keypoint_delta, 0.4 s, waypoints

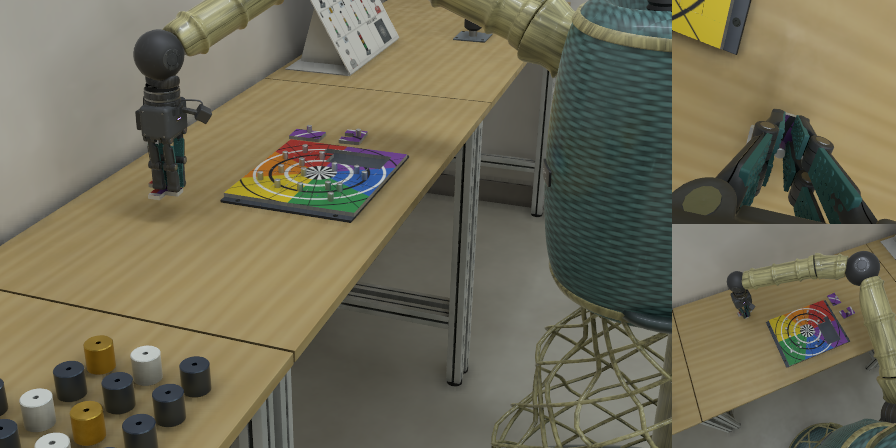R -313 673 1629, -1 100 -1, -30 -1 -95, 11. Base. Camera 747, 0 43 90, 100 1 0

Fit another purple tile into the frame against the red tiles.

R614497591502501497504501506 B500500500
